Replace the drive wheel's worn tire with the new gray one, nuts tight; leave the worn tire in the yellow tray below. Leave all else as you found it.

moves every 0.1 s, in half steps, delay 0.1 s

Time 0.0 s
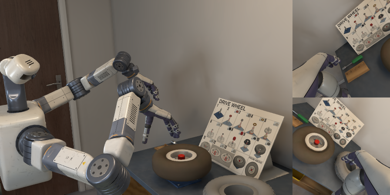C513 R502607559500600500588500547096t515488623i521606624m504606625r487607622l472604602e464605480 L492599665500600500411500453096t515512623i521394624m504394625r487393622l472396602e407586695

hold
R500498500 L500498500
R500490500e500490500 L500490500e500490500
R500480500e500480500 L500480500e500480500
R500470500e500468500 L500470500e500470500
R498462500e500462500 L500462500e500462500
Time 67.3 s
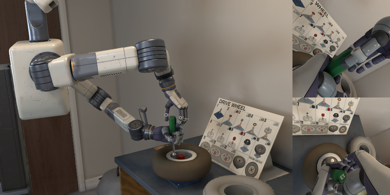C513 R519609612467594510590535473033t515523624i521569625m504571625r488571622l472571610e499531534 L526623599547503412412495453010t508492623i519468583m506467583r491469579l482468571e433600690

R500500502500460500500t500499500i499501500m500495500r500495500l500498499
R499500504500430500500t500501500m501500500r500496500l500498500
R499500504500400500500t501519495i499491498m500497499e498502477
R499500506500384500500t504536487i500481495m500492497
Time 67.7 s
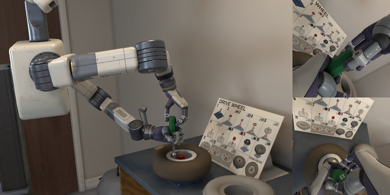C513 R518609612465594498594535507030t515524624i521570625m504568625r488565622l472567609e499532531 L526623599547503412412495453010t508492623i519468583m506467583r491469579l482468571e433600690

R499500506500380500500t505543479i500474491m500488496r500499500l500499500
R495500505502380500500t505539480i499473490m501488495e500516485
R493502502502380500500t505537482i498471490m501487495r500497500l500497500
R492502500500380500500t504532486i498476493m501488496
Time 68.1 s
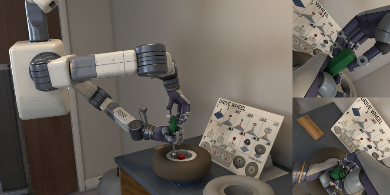C513 R519609612479594474559534574023t515530623i522570625m503567625r488564622l472566609e499535528 L526623599547503412412495453010t508492623i519468583m506467583r491469579l482468571e433600690

R492502500500380502500t504527489i498479494m501490497
R494502499498380501500t503522492i497482495m501492497e502526515
R495502497498378500500t503517495i497484496m501494498
R495502497498374500500t502514496i497486497
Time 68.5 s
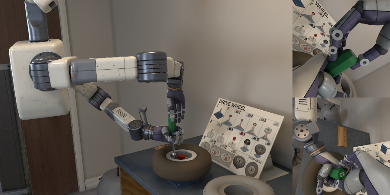C513 R518609612505594467485534593024t515530624i523571626m504567625r488562622l472564609e499540530 L526623599547504412412495453010t508492623i519468583m506467583r491469579l482468571e433600690

R495502495498374500500t502513496e503520536
R495502495500372500500i499485496m501496498
R498502493500372500500m501496499e504504542
R500500494498376500500t502517495i499484496
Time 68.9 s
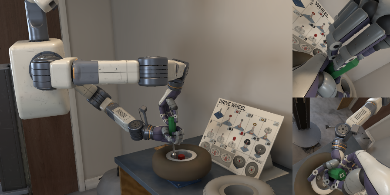C513 R518609612529594484419533548024t516528624i522569626m504566624r488562622l472564609e500544537 L526623599547503412412495453010t508492623i519468583m506467583r491469579l482468571e433600690

R501500494499376498500t502522493i498483495m500495499
R503500495500376498500e501494529
R504500493500374500500
R506500493500374500500m501495498e499484518
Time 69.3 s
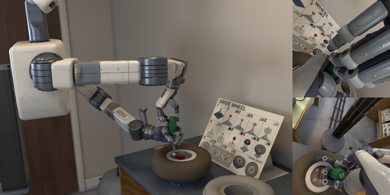C513 R518609612532594512411534469024t515528624i521569625m503565625r488562622l472564609e500543542 L526623599547503412412495453010t508492623i519468583m506467583r491469579l482468571e433600690

R507500496500376498500t502520493e499482510
R507500498500392498500t502518495i499485496m501496499
R502502500500438498500
R500500502500478498500
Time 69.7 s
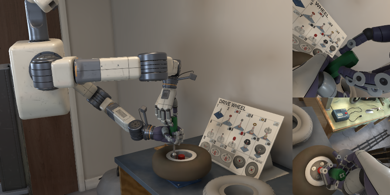C513 R518609611514594531459534415024t515528624i521569626m503565625r488562622l472564609e500541543 L526623599547504412412495453010t508492623i519468583m506467583r491469579l482468571e433600690

Rt501512497i499488497m501498499
Rt501511497
hold
hold
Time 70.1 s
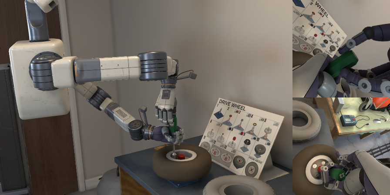C513 R518609611513594531463534414025t515527624i521569625m504565625r488562622l472564609e500541543 L526623599547503412412495453010t508492623i519468583m506467583r491469579l482468571e433600690

Rt501513496 L494496490500516500500
Rt501514496i499487497 L490492483500528500500
Rt501515496m501497499 L493494488500524500500
Rt501516496i499486496
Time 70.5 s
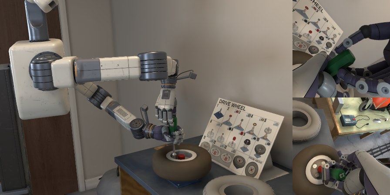C513 R518609611513594531462534414025t515528624i521570626m504566625r488562622l472564609e500541543 L524622597535503407407495465010t508492623i519468583m506467583r491469579l482468571e433598691

Rt502519495i499484496m501496499
Rt502521493i499482495m501495498 L500500498
Rt502523492m501494498
Rt502520493m501495498 Lt504500501i500499494m500501491r500502489l501501491
R501502502t501519494i499483495 Lt506501501
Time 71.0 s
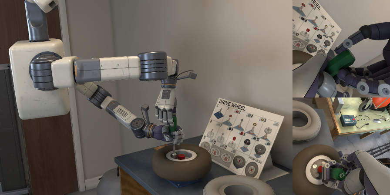C513 R518609611513594531462534414024t516529624i521570626m504566625r488562622l472564609e500540543 L524622597534503406406495466010t508492623i519468582m506467582r491469578l482468571e433598691

Rt501518494 Li500499494m500500492r500500491l500500492
Lt503500500i500498495m500498494r499498494l499498495
Rt501517495 Li500498495m500497495r499497495l499498496
Lt501500500i501498495m500497495r499497496l499497496
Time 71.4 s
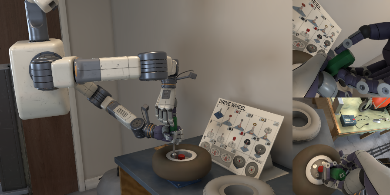C513 R518609611513594531462534414024t515528624i522569626m504566625r488562622l472564609e500541544 L524622597534503406406495466012t514493624i519466574m506466571r491470566l481467560e433598691

Li501497496m500497496r499496496l499497496
Li501497496m500497496r499496497l499497497
Li500497496m500497496r500496497l500498498
Rt501519494 Li500497495m499497495r500496497l500498498
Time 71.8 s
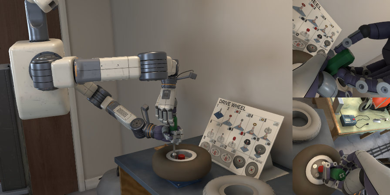C513 R518609611513594531462534414024t515528624i522569625m504566625r488562622l472564609e500541544 L524622597535503406406495465014t515493624i520463570m505465569r490466562l479462555e433598691

Lr500496497l500497497
Lm499497495
hold
R500500500500508500500t501512497i499489497m500497499
R498500501500546500500t500504499i499496499m500499500
R497496503502588500500t500499500i500501500m500501500r500501500l500501500e501504496
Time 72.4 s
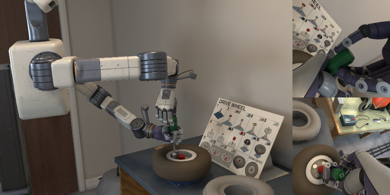C513 R518609611515594530458534416025t515527624i522569625m504566625r488562622l472564609e500541544 L524622596535503406406495465014t515493624i520463570m505464569r490466561l479460552e433598691

R495476505502610500500t502497500i500504500m500503500r500504500l500504500
R495452503500618500500t502496500i500505500m500506500r500506500l500506500
R479430493500618500500t502494500i500505500m500506500r500511500l500511500e500476461
R464420480500618500500i500501500r500509500l500509500e497460439
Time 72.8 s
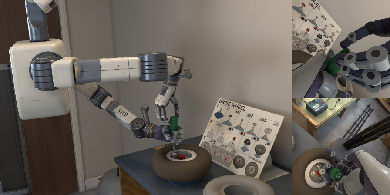C513 R518603612532594512412534467033t515523624i522574625m504570625r488566622l472569609e500539540 L524622597535503406406494465014t515493624i520463570m505464569r490466561l479460552e433598691

R456422472500618500500t500497500m500503501e494456428 L498494500
R460436469500620502500i499499500e489462423 L499488498
R478462480500620502500e488470435 L500474498
R497484489500620502500e488476449 L502466499
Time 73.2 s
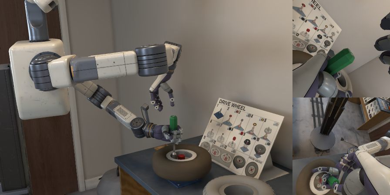C513 R510589605530594485416534543039t515519624i521574625m504574625r488574622l472576609e498531526 L524621596535503406406494465014t515493624i520463570m505464569r490466561l479460552e434597692

R507498496500618500500 L505464497500506502500
R510500494500616500500 L510470494500510506500
R510502492500618500500e488478466 L515478489499514510500
R511500490500618500500e487468472 L519490484498518514500
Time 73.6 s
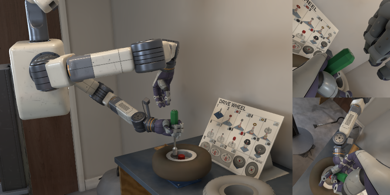C513 R510588603509594467474534590040t515519624i521574625m504574626r488574622l472576609e496527518 L525614596530504405405492469014t515493624i520463570m505464569r490466561l479460552e437592694

R511500490500618500500e487466478 L521496483498522516500
R511500490500618500500e489468487 L523498483498522516500
R509500490500618500500e490468491 L525500484498522516500
R509500490500618500500e493468504 L523502483498522516500
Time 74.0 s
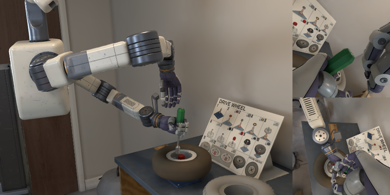C513 R511588601482594471549534580040t515519624i521574625m504574626r488574622l472576609e493521515 L529613592515504401403481484014t515493624i520463570m505464569r490466561l479460552e439594690

R507500487500618500500e494470509 L522502485497522518500e509520459
R508500485500620500500e496472515 L523500483498522516500e517510459
R506500485500618500500e499476520 L523502483498520516500
R505500487500618500500e501478527 L523500483498520516500
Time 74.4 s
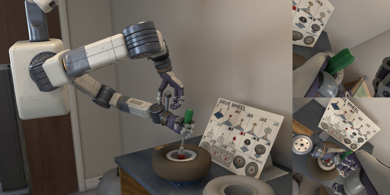C513 R512588599466594493592535519040t515519624i521574625m504574626r488574622l472576609e493515518 L533613588499503400405470500014t515493624i520463570m505464569r490466561l479460552e442596681

R505500487500618500500e502482532 L518506486498518514500
R503500486500620500500e502486532 L511510488499514510500
R502498486500620500500e503490530 L504514493500508506500
R499500487500616502500e503492528 L499510498
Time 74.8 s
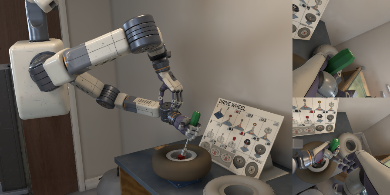C513 R514588598472594521576535445040t515519624i521574625m504574626r488574622l472576609e493512523 L535615586488501401408462511014t515493624i520463570m505464569r490466561l479460552e447595675

R499500489500616502500e505496528 L496506499
R499500489498610500500e504498524
R500500494498572500500
R500500498500530500500
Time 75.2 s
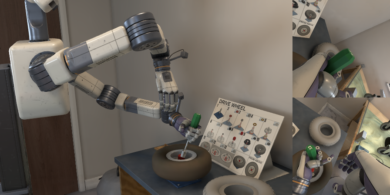C513 R514588596494594534516534407040t515519624i521574625m504574626r488574622l472576609e494511528 L535616585487501401409461511014t515493624i520463570m505464569r490466561l479460552e446595675

hold
L500500500
hold
L497504503498502500500
